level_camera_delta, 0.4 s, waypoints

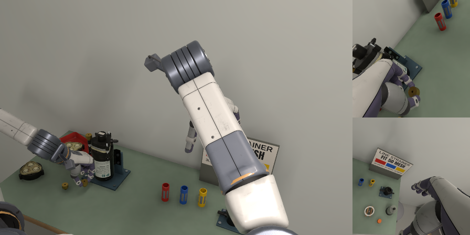R 90 402 591, 0 100 0, 67 0 74, 96, tips 15 -12 123, 21 106 124, 4 106 125, -13 107 122, -28 104 102. L -266 771 830, 0 100 -1, -68 0 -73, 6, tips 15 -32 124, 15 -63 125, 7 -44 65, -9 -40 58, -21 -41 52. Camera 875, 3 52 86, 100 -6 0

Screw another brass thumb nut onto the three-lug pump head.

R501500500 L508391511500410501494t502483494i503516494m500499498r499499498l500499499
